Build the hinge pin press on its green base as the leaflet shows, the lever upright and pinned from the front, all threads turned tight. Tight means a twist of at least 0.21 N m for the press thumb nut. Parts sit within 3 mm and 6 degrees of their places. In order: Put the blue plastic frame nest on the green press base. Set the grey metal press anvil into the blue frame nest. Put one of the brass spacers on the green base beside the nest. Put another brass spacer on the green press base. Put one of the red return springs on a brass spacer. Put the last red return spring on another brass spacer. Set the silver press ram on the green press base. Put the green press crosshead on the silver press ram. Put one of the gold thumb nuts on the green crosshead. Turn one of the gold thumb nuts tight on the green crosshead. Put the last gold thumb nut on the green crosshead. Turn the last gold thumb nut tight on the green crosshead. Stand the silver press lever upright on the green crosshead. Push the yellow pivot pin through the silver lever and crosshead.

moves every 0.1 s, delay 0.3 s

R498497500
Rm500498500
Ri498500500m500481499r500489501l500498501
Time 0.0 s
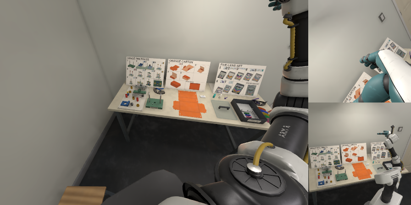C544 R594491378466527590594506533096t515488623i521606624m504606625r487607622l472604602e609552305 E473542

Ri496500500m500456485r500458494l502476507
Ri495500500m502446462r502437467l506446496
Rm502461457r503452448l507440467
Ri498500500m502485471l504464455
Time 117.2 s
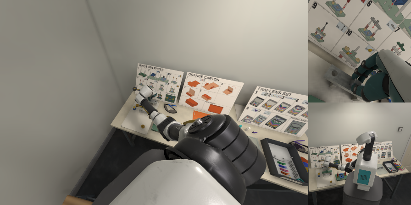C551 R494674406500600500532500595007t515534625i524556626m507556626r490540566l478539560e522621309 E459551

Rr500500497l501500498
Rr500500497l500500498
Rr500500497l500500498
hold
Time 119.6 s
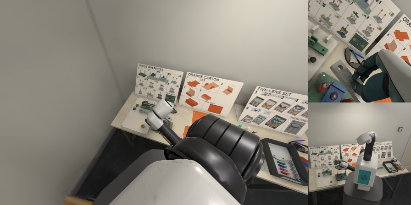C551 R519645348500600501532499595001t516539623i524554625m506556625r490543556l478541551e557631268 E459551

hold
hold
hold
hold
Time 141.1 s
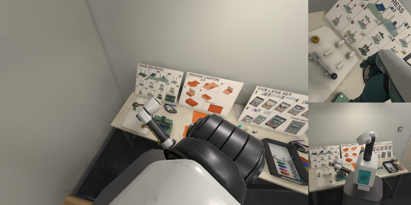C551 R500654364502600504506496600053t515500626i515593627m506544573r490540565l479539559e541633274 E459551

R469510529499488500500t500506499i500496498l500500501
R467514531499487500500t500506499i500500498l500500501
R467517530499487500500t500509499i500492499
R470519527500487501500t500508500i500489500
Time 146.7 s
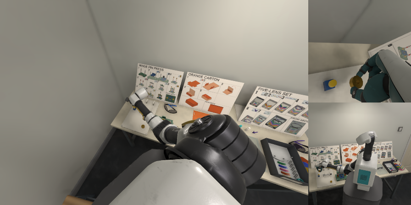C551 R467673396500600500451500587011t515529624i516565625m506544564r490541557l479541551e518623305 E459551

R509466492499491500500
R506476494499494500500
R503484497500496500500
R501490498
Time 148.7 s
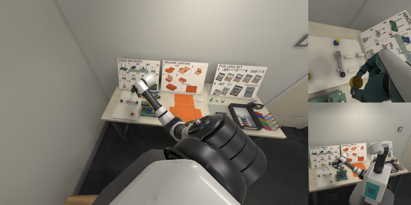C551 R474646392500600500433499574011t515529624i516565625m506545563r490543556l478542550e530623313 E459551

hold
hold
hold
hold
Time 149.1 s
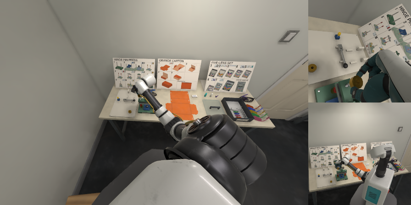C551 R474646392500600500433499574011t515529624i516565625m506545563r490543556l478542550e531622311 E459551

R499496495
hold
hold
hold
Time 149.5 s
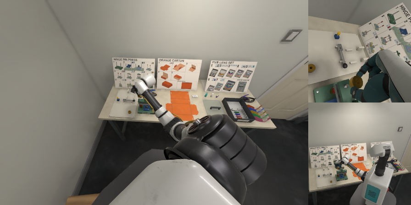C551 R474647391500600500432500574011t515529624i516565625m506545563r490543556l478542550e531623309 E459551

hold
R499503499
R498508498
R499511498
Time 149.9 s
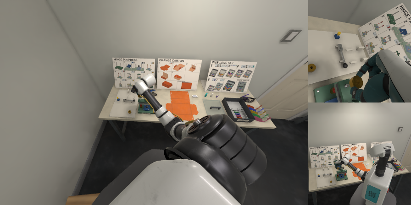C551 R474647391500600500433500574011t515529624i516565625m506545563r490543556l478542550e531623309 E459551

R500509499
R500507499
R500505499
hold
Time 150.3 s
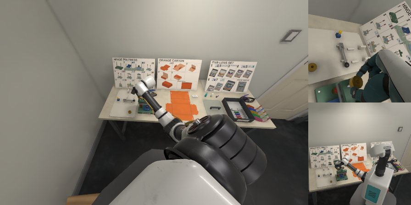C551 R474651391500600500433500574011t515529624i516565625m506545563r490543556l478542550e531623308 E459551

hold
hold
R500498498500500499500
R500499497
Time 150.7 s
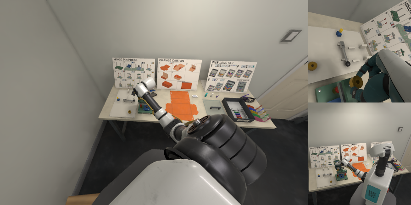C551 R474653391500600500433500574011t515529624i516565625m506545563r490543556l478542550e531623308 E459551

R500500497500500499500
R500502498
R500503499
R500504499
R500504498
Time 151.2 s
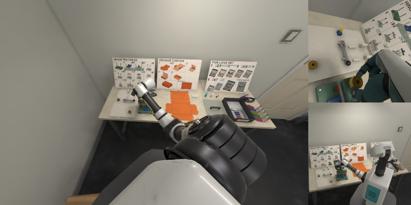C551 R474654391501600500433501574011t515529624i516565625m506545563r490543556l478542550e531624307 E459551

R500503498
R500502499
hold
R500499498
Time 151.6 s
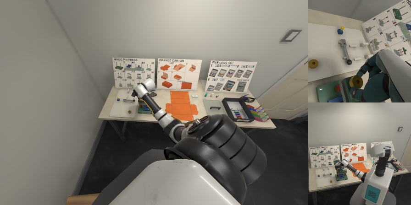C551 R474656391501600500433501574011t515529624i516565625m506545563r490543556l478542550e530624307 E459551

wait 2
R500499498500522500500
R499498498500545500500
R499498498500557499500
R499498498500560499500
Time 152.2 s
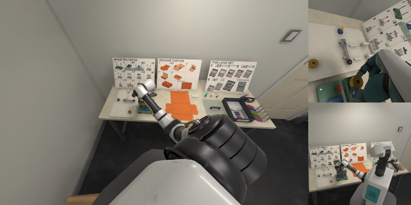C551 R474656391501600500433501574011t515529624i516565625m506545563r490543556l478542550e531624307 E459551

R499498499500562499500
R499498499501562499500
R500498499501562499500
R500498499500560499500t502511497
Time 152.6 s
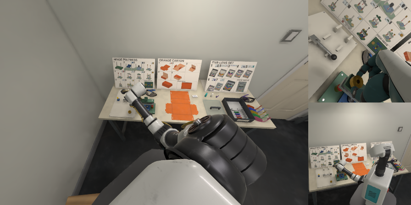C551 R474656391500600498499502600011t515530624i516566625m506545563r490543556l478542550e515625300 E459551

R500498498500541499500t501505499i500494499
R501497498501516499500t500499500i500501500
R501498498501486499500t500498500i500503500
R501498498500460500500t500497500i500503500
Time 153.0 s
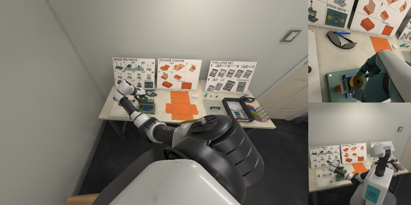C551 R474657391499600499576501565011t515530624i516566625m506545563r490543556l478542550e499614307 E459551

R501498498500445500500
R501497500501440500500
R500498500501438500500t500498500m500499504r500499502l500499501
R500498501500438500500m500500506r500498506l501498505
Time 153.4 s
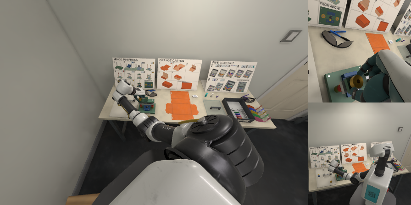C551 R475657390500600499568501573015t515527624i515569625m506545563r490543556l478542550e501617304 E459551

R499498500500439501500m500500506r500499504l500499504
R499497500500442501500t501499500i500501500m500500503r500497504l500500504
R499497499500456501500t501504500i500495500m500499506r500499506l501499505
Ri500495500
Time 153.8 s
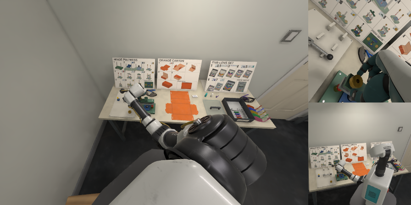C551 R475657391501600499488501599017t514525624i515569625m506544567r490542558l478540552e518625300 E459551

R499497499500508501500
R499498499500534501500i500497499
R499498498500551501500t501508498i501492498m500500497r500500498l500500498
R499498498500559500500t501513496i501488496r500500497
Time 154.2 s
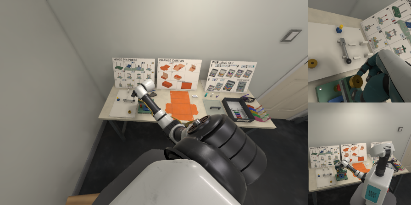C551 R474657391501600500434501575013t515527624i515567626m506543574r490540565l479539559e530624306 E459551

R500498499501562499500m500500497r500500497l501500497
R500498499501563499500t502512497i502486496m500500497r500500497
R500498498501562499500m500500497r500500497l501501498
R500498498500561499500i502487497m500500497r500500497l500500498
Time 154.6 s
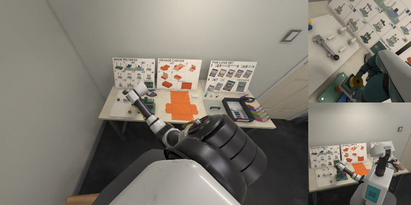C551 R475657391500600499490501599010t515529624i515565625m506543572r490540564l479539558e518625300 E459551

R500497498500551499500t501507498i501492498m500500499r500500499l500500499
R500497498500527499500t500501500i500499500m500500501r500500501l500500501
R500497498500499499500t500498500i500502500m500500502
R500498499500470500500t500498500i500502500
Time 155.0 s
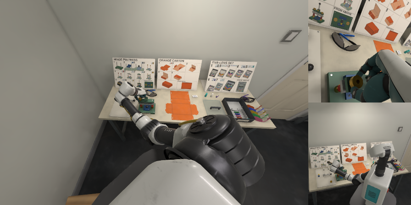C551 R475657391499600500570501571010t515529624i516565625m507543568r490540561l479540555e501616305 E459551

R501498499500450500500r500500501
R501498499500441500500t500499500
R500498499501439500500
R500498500501438501500i500500499
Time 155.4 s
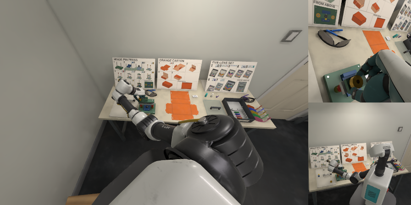C551 R475657391500600499574501568013t515527624i516567625m507543570r490540562l479540556e500615306 E459551

R499498500500439501500
R499497500500441501500
R499497499500448501500t500503501i499498501m500500504r500500504l500499504
R499497499501470501500i499499501
